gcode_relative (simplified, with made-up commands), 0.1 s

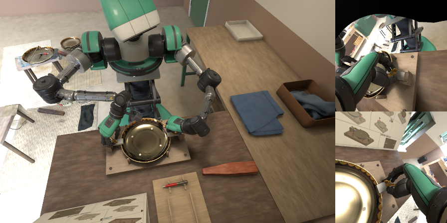R 527 -147 82, -2 -5 -100, 66 -76 2, 18, tips 12 31 124, 25 62 125, 6 66 126, -10 43 56, -22 42 51. L 524 144 81, -7 -2 -100, 79 61 -7, 17, tips 16 -29 124, 23 -60 126, 5 -62 125, -10 -43 56, -22 -41 51. Base. Camera 934 12 796, -59 13 -80, 18 98 2

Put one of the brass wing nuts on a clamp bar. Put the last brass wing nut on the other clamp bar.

T1 G91 G1 X0.0 Y0.0 Z0.0 A0.0 B0.0 C0.0 S27.0
T1 M100 (thumb) 0.0 1.0 -0.5
T1 M100 (index) -1.1 1.4 -0.6
T1 M100 (middle) 0.0 -1.2 0.0
T1 M100 (ring) 0.0 1.8 2.3
T2 G91 G1 X0.0 Y0.0 Z0.0 A0.0 B0.0 C0.0 S26.6
T2 M100 (thumb) 0.0 -1.7 0.0
T2 M100 (ring) 0.0 -0.8 3.4
T2 M100 (little) -1.1 -0.8 2.3
